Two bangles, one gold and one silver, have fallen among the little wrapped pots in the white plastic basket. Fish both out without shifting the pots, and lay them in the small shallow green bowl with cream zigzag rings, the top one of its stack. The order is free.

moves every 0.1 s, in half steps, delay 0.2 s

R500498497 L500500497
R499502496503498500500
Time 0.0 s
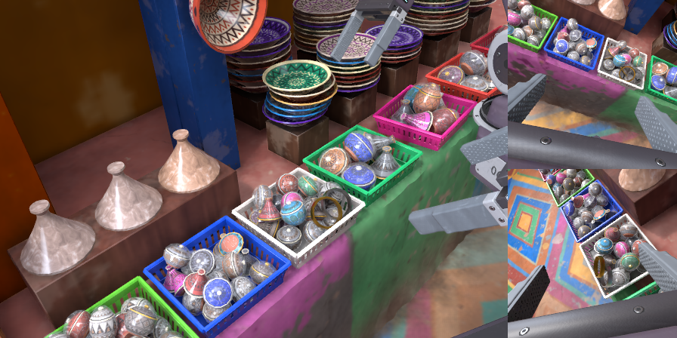C536 R542606479443567453458526587110e594524460 L545586351452568556566486574110e632513333

R497510492504496502500
R495522486511494504500
R493534480516490508500
R489544473520486510500
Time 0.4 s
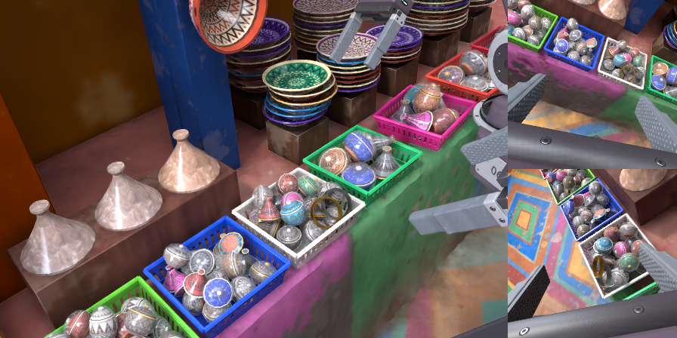C536 R541608478443568454455522587110e593524459 L545586351452568556566486574110e632513333

R487554470524484512500
R486558468527482512500
R486560468528482511500
R486560468528484511500
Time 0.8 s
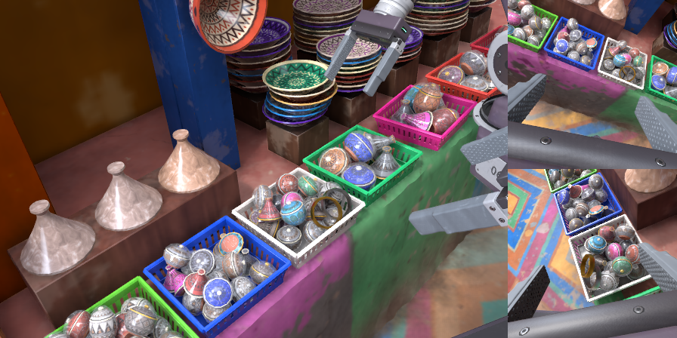C536 R538620472442571459444503583110e591524459 L545586351452568556566486574110e632513333

R486558468527484512460
R485558467527482512460
R485558467527482512460
R486558468527482512460
